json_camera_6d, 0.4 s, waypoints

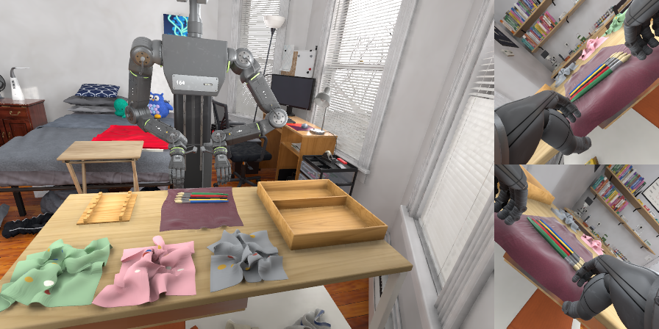R -280 77 1043, -3 99 15, 25 16 -95, 34, tips 12 16 104, 17 62 105, 4 62 105, -10 63 102, -23 65 92. L -122 73 1088, -2 98 17, -26 -17 95, 34, tips 12 -16 105, 18 -63 105, 3 -63 105, -11 -63 103, -24 -65 92. Base. Camera 499, 8 -93 -37
{"right": {"position": [-0.280, 0.077, 1.043], "rotation": [0.967, -0.014, 0.256, 0.255, 0.155, -0.955], "gripper": 0.034, "thumb": [0.012, 0.016, 0.104], "index": [0.017, 0.062, 0.105], "middle": [0.004, 0.062, 0.105], "ring": [-0.010, 0.063, 0.102], "little": [-0.023, 0.065, 0.092]}, "left": {"position": [-0.122, 0.073, 1.088], "rotation": [-0.964, 0.022, -0.264, -0.264, -0.172, 0.949], "gripper": 0.034, "thumb": [0.012, -0.016, 0.105], "index": [0.018, -0.063, 0.105], "middle": [0.003, -0.063, 0.105], "ring": [-0.011, -0.063, 0.103], "little": [-0.024, -0.065, 0.092]}, "base": [0.000, 0.000, 0.000]}

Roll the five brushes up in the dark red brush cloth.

{"right": {"position": [-0.282, 0.089, 1.052], "rotation": [0.966, -0.014, 0.259, 0.238, -0.346, -0.908], "gripper": 0.033, "thumb": [0.013, 0.016, 0.104], "index": [0.017, 0.062, 0.105], "middle": [0.004, 0.062, 0.105], "ring": [-0.010, 0.063, 0.102], "little": [-0.023, 0.065, 0.092]}, "left": {"position": [-0.124, 0.085, 1.095], "rotation": [-0.963, 0.023, -0.268, -0.244, 0.340, 0.908], "gripper": 0.034, "thumb": [0.013, -0.016, 0.105], "index": [0.018, -0.063, 0.106], "middle": [0.003, -0.063, 0.105], "ring": [-0.011, -0.063, 0.102], "little": [-0.023, -0.065, 0.092]}, "base": [0.000, 0.000, 0.000]}
